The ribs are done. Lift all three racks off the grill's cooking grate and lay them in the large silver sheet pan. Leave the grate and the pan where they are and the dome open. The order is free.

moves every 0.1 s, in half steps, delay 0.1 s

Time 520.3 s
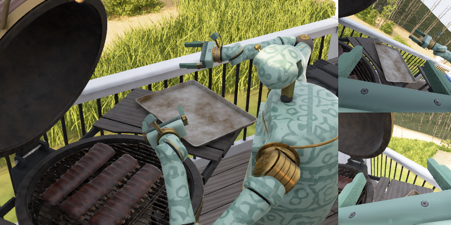C531 R509695684404512524519465592110e632689689 L490691561487507599592463514110e515740461

hold
R499498498
R492496496498496504500
R478492491494492509500
R465488486489486513500
R452486475486480518500
R440484465484474522500
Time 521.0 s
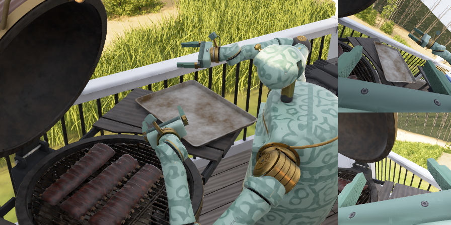C531 R503693682402506517514472595110e627693691 L490691561487507599592463514110e515740461

R429484450479468523500
R423486435478462521500
R417492417481456519500
R414500397483450515500e390548509 L502498499
R414512377486444508500e384542501
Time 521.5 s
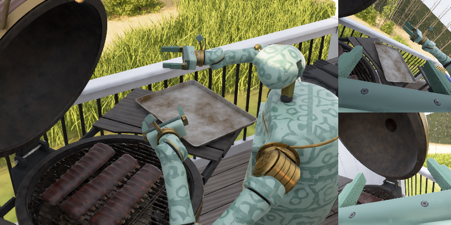C531 R484690666402488484485489598110e604706696 L490691561487507599592463514110e515740461

R417524357492440499500
R423544341497440490500
R432556326504440482500e364522463
R446572321514442475500e367514451
R457586326524448468500e371504439
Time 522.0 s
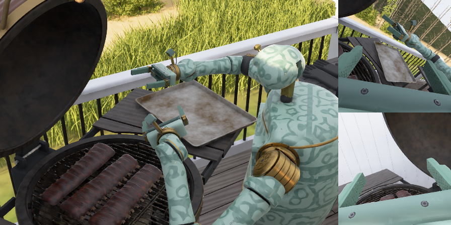C531 R464700626423494437437495578110e570713688 L490691561487507599592463514110e515740461

R468594338530456466500e380494432
R476596352536464464500e390486424
R484596373540472463500e406482423
R489590394541480465500e416476420
R493582416542488469500e433476425
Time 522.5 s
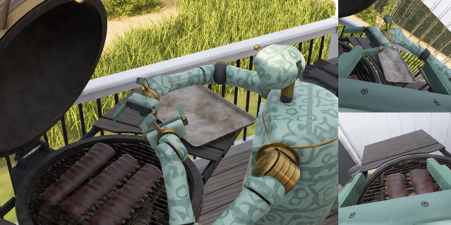C531 R457725587453535419414500551110e542710669 L490691561487507599592463514110e515740461

R493566440539494476500e445476431
R494554455536498481500e459478441
R495540469529502486500e469484451
R497528480523502491500e477486462
R499514488514502495500e485490476
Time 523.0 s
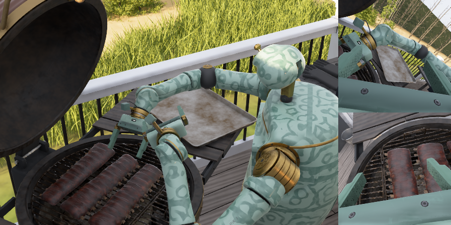C531 R455740574465566434412501548110e532706654 L490691561487507599592463514110e515740461

R499504496506502498500
R500502500
hold
hold
hold
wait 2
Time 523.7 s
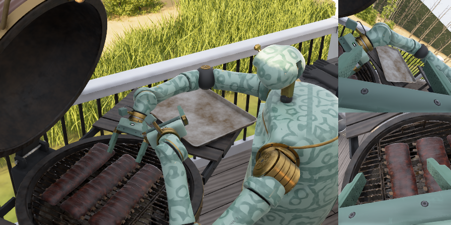C531 R455741573465569437413500549110e531705653 L490691561487507599592463514110e514740461

R503498500
hold
hold
R502526503506500498500 L496484481
R505556506511498495500 L492466462
R508580507514498492500 L488452447
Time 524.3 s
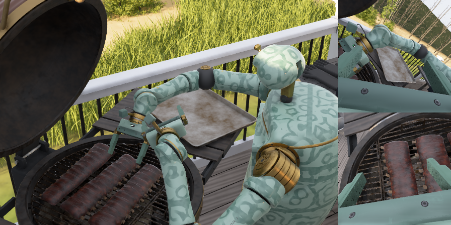C531 R455747574466572440413500549110e531706652 L489688557487507599592463514110e515738459

R506590508514498492500 L486450443
R507594510517498493500 L488456449
R507588512517498493500 L491468464
R507570510512500493500 L497482482
R505550506508500494500
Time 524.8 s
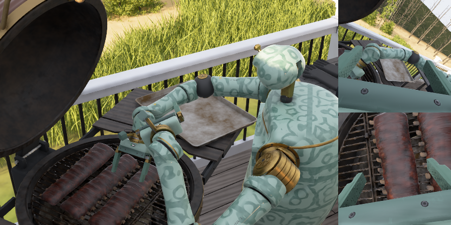C531 R457769576473582449412500547110e530713647 L486678547487507599592463514110e515732454

R502526503 L500498500
R501508502503500500500
hold
hold
R499524496
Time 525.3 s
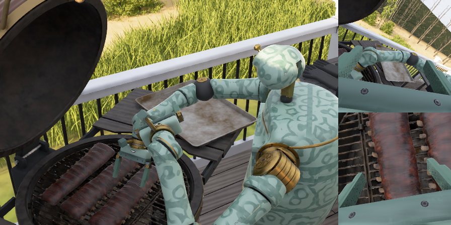C531 R457772576473583451412499547110e529714646 L486678547487507599592463514110e515732454

R496548491
R495558486
R496552488
R497548492
R498544494
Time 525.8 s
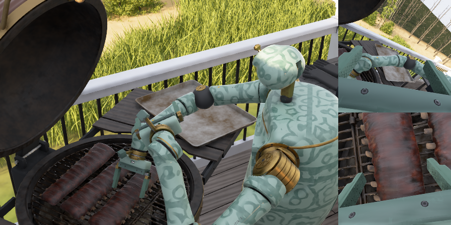C531 R455785574473583451412499547110e529722640 L486678547487507599592463514110e515732454

R498542494
R499536496
R502528499
hold
hold
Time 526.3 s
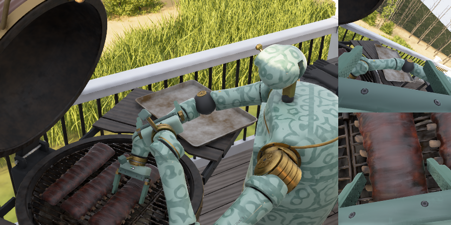C531 R455789573472582450412499547110e529725638 L487678547487507599592463514110e515732454

hold
R502518499
R502510499502500496495 L496500501
R502508499
R503508498503500498495
hold
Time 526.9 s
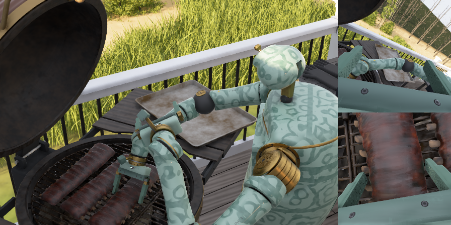C531 R455789573473583451412499548100e529724638 L487678547487507599592463514110e515732454

R502508499502500499495
hold
R502508499500500500495
hold
R503508498502500499495
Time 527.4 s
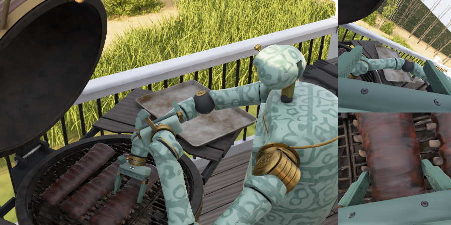C531 R455789573473583451412499548093e529724638 L487678547487507599592463514110e515732454

hold
R502504499
R502480499499500498495
R500450497
R499416498497500502500
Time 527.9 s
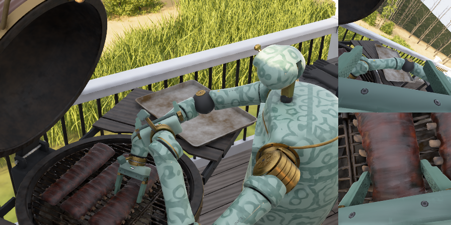C531 R455787573474583451412500548089e528722639 L486678547487507599592463514110e515732454

R502398499494500505495
R501380502492500506500
R501372502490500507500
R501374502489500505500
R503384500489498505495
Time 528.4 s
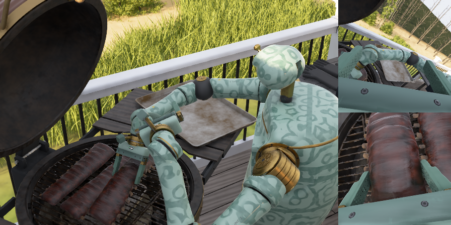C531 R455760573470579447412499548087e529708647 L486678547487507599592463514110e515732454

R501404502491498504500
R503428500492500503500
R501460502
R503484500497500502495
hold
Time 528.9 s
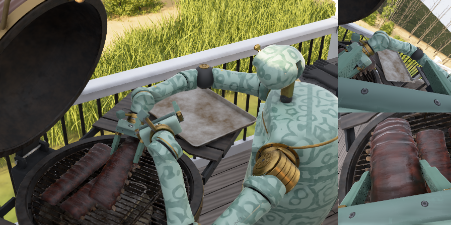C531 R455743573469576443412500548085e530702650 L486678547487507599592463514110e515732454

R502496499498500501505
hold
hold
hold
hold
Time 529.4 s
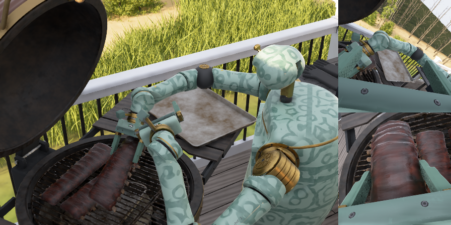C531 R455743573469576443412500548084e530702650 L486678547487507599592463514110e515732454

R503494500498500501505
hold
R507494510498504501500
R515490534500512503500
R525488564500524503500
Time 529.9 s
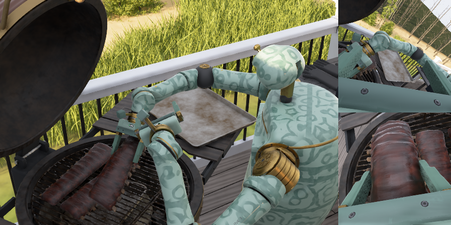C531 R456743575466575444414500551083e531702653 L486678546487507599592463514110e515732454

R533484590500534500500
R539486600499538498500
R540486602500538500500
R542488601500540500500
R541488604500540500500
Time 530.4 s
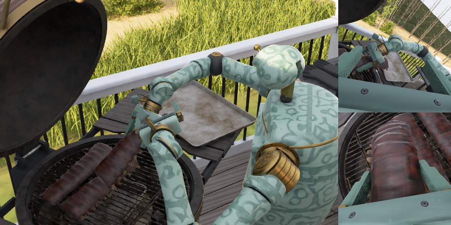C531 R465741600450575458435500576083e546698673 L486678547487507599592463514110e515732454

R542488605500540500500
R544488607500540500500
R542488605500540500500
R544488604500540500500
R544492604501540502500e574494537
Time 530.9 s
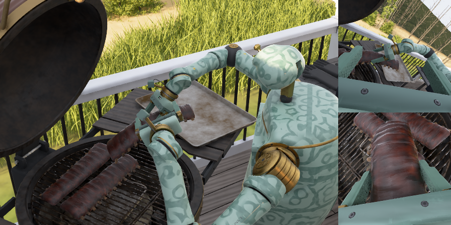C531 R475739628438576478466500594083e565696687 L486678547487507599592463514110e515732454

R545492606501542502500e572496531
R545492606500542500500e572498527
R547492604500540500500e571500522
R547492604501540502500e566502516
R549494603501540502500e565502514
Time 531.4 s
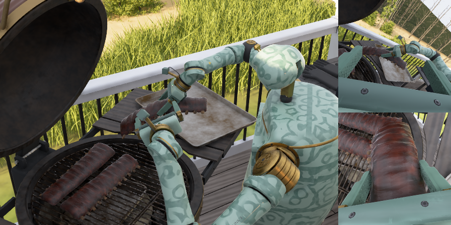C531 R486739655435576501503500600083e584696694 L486678547487507599592463514110e515732454

R547494604501540502500
R549496603500540500500
R550496605502542499500
R550496602502540499500
R552496601501540502500
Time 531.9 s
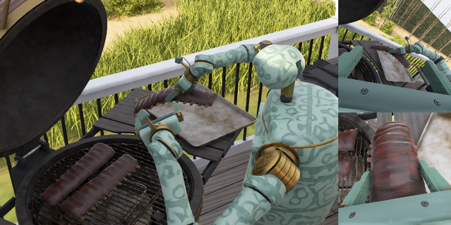C531 R498739683440576525538500592083e599698696 L486678547487507599592463514110e515732454

R552496601501540502500
R552498601503542500500
R552498601503542500505
R552498598502540499500
R551498597500538500500
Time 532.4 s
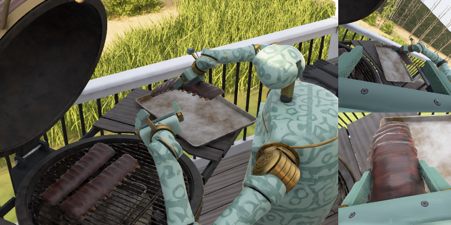C531 R511740710453576544569500573083e609700696 L486678547487507599592463514110e515732454

R547498587501536502500
R535498561503526500500
R522496536503516500500
R511494515
hold
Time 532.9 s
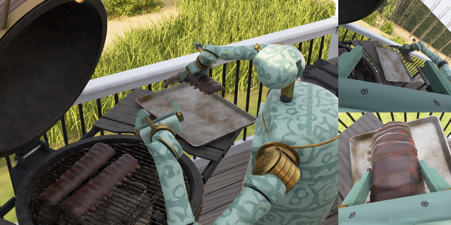C531 R518741725463576553582500557082e612701695 L486678547487507599592463514110e515732454

R502494496503500500500
hold
hold
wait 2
R501492494
hold
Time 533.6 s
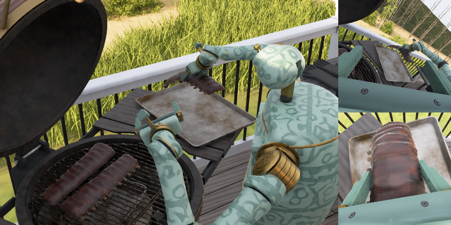C531 R518741725463576554582500557082e612701695 L486678547487507599592463514110e515732454

hold
hold
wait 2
R504526492500500500500
R506562488498500497500
R508590484495500496500
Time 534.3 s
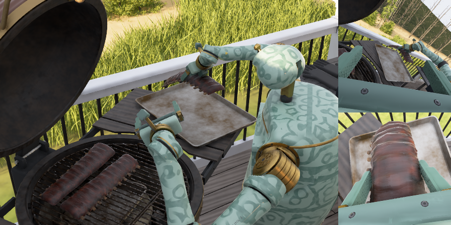C531 R518745724463576553582500557083e611701695 L486678547487507599592463514110e515732454

R507594485494500495500
R508598484494500495500
R510596483495500496500
R508582484496500498500e478506504
R507568490496500498500
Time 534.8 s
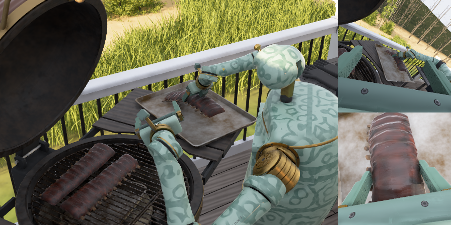C531 R520771720467581549582500557083e607704696 L486678547487507599592463514110e515732454

R504550492
R508544491
R505522494
R503506498
hold
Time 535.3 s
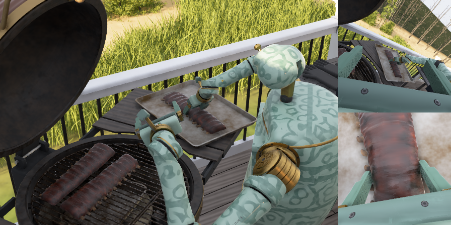C531 R521783719467582548582500557083e604706696 L486678547487507599592463514110e515732454

hold
R502500499499500498517
hold
hold
hold
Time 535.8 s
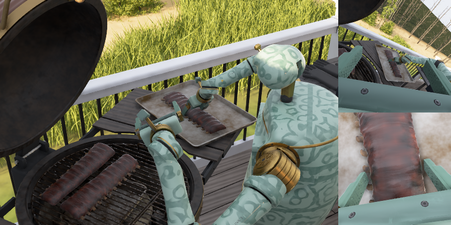C531 R521783719468582547582500557100e604706696 L486678547487507599592463514110e515732454

R502494499
R502466496
R503436490
R493426478500494500500
R480432463500484500510
R459456444500474500500
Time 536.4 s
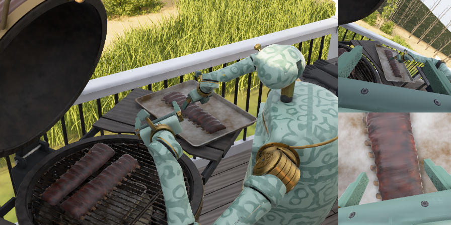C531 R520771715466582546580500560101e608703696 L487678547487507599592463514110e515732454

R442478431500466500500
R432490421499462498500
R432494418499462498500
R432494418500462500500e448490501
R432492418498462501500
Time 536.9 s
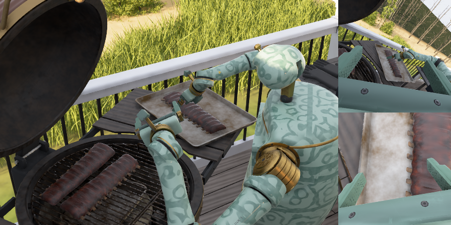C531 R505766696454582534558499581110e597703696 L486678547487507599592463514110e515732454

R432490418498462501500
R434490417499462498500
R432486414499462498500
R429480410498462501500
R432476411498464501500
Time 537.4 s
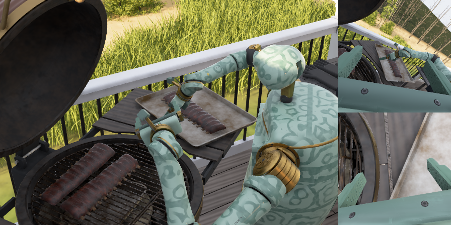C531 R487763675446583516528499596110e580701693 L487678547487507599592463515110e515732454

R433470412498464501500
R434466414500464500500e430482472
R436466416500466500500e433480470
R441466419501466504500e440484469
R446466426502464506500
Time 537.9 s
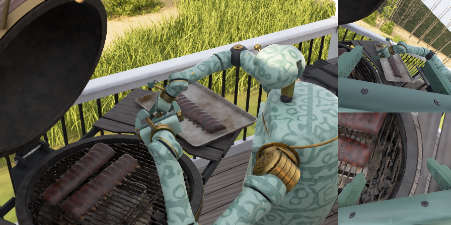C531 R470755652444583499496499600110e563698686 L486678547487507599592463514110e515732454

R448464432503462508500
R450464432503462508500
R448462429503462508500
R447460427503462508500
R446456426503462508500
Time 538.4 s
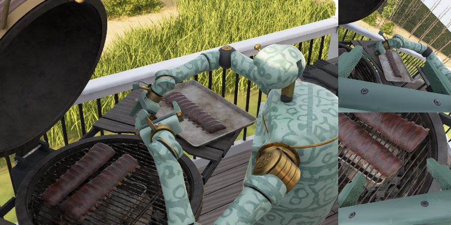C531 R456746633443580482463495593110e551696677 L486678547487507599592463514110e515732454

R446454426503464508500
R446452423503464508500
R446452423503464508500
R445450421504462509500
R445448421504462509500
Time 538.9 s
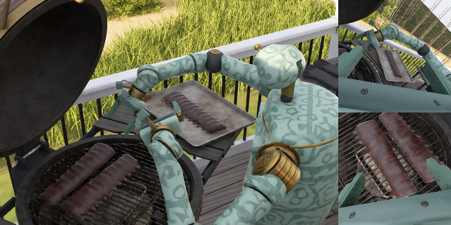C531 R442734613447577465435489575110e536693661 L486678547487507599592463515110e515732454

R444448424503464508500
R449452431503468508500
R464464447503476508500
R476476468504484505500
R489488488
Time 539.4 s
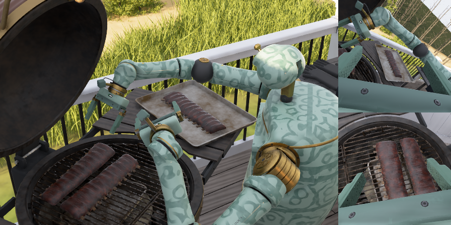C531 R430723596454576453418483554110e526691636 L486678546487507599592463514110e515732454

R496496498
hold
hold
hold
hold
R501500502
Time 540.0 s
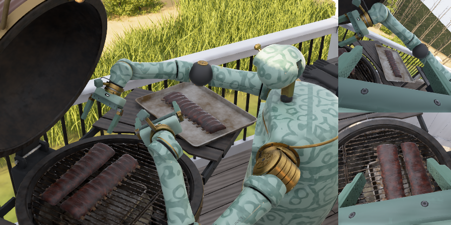C531 R429722595454576453417482553110e525691634 L486678547487507599592463514110e515732454

hold
R501500502
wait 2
R503502500 L500502500
R501512502e499512506 L500512500e501508494
R500524500e496524508 L500522500e502516489
R498536501e495536514 L500534500e501524487
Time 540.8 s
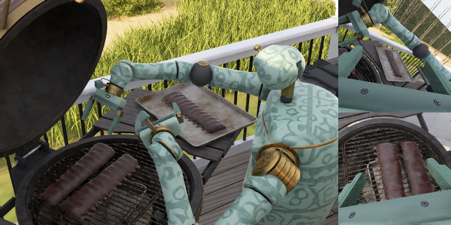C531 R429725595454576453417482553110e525693635 L486681547487507599592463514110e515733453

R498542501e496542518 L498544501e504532485
R500550500e494548519 L500552500e504538485
R500552500e494548519 L500552500e503540488
R500548500e494546519 L500546500e500540490
R500538500e496540518 L501538502e495534494
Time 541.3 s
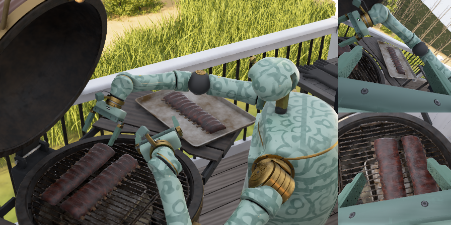C531 R429738595454576453417482553110e524705640 L486694547487507599592463514110e516743450

R503538500499500498500e494540519 L503538500e495534494
R503540500e494542519 L502542499e497538492
R502544499e494546519 L500544500e495540494
R500544500e493546520 L500544500e495540494
R500544500e493546520 L500544500e495540494
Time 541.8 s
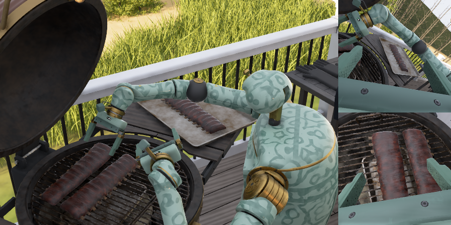C531 R429749595455576453417483553110e522717645 L486705547487507599592463514110e515753448

R500546500e493546520 L501546502e497542492
R500544500e493546520 L503544500e495540494
R502542499e493546520 L502544499e495540494
R502542499e493546520 L502544499e495540494
R503542500e492546523 L503544500e495540494
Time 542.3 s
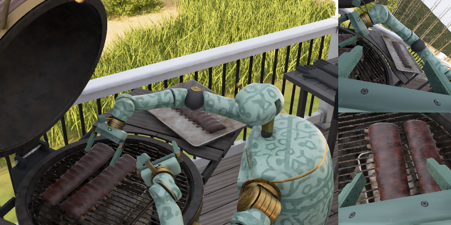C531 R429761595455576453417483553110e520729650 L485717547487507599592463515110e514764446

R503542500e491546522 L503542500e496538491
R502536499e493542520 L503536500e494534492
R502528499e491538519 L504528499e492528493
R502514499500498503500e495524514 L506516498e495514494
R504502499e499510508 Le502502493
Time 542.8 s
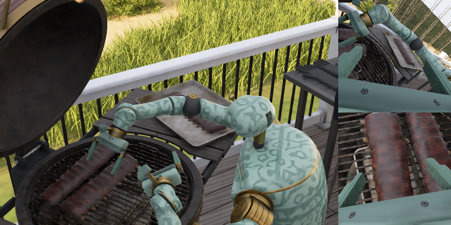C531 R429770595455576453417483553110e518739655 L486726547487507599592462514110e513771443

R504496499 L504498499
hold
hold
hold
R500520497501502487500
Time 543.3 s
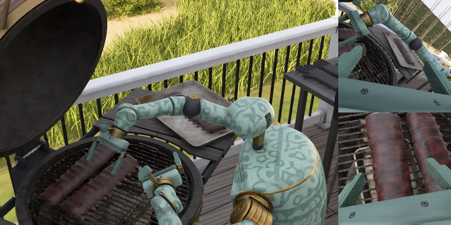C531 R429769595454575452417482552110e518739655 L486725547487507599592463514110e513771443

R501540492501502477500
R499552488499502471500
R499552488500502473500
R501552492500502483500
R500552493
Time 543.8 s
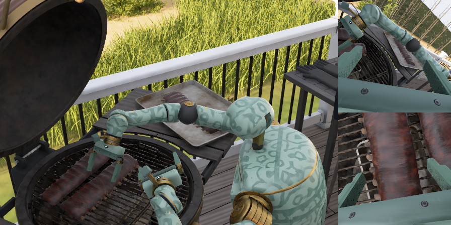C531 R429781593470583453416500554110e513742644 L486725546487507599592463514110e513771443

R496550495
R496544495 L501500502
R499526496
hold
R502510499500500497495
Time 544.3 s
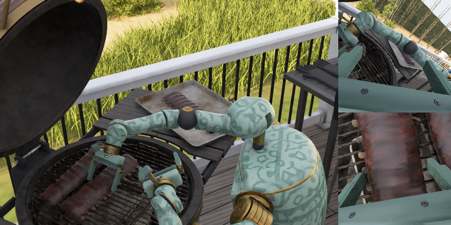C531 R428789592469583453416499554110e513746644 L487725547487507599592463514110e513771443

hold
R502510499500500497495
hold
R502510499499500498495
hold
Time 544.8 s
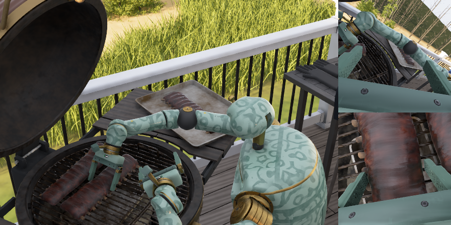C531 R428789592469583453416499554096e513746644 L487725547487507599592463514110e513771443

R502510499500500497495
hold
R502510499500498497495
hold
R502496499499500498495
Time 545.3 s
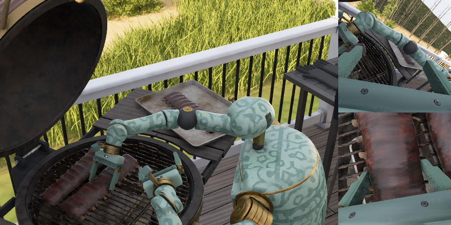C531 R428789592469583453416499554091e513746644 L487725547487507599592463514110e513771443

R500470497
R500434497497500500500
R503404498495500504500
R504388499492500506495
R502374503489500508500
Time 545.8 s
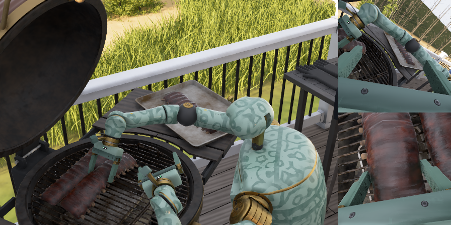C531 R428774591469581451416500554088e513739643 L486726547487507599592463514110e513771443

R501372504487500509500
R503376500486500508500
R503392500489500505495
R503414500492500506500
R503444500495500506500
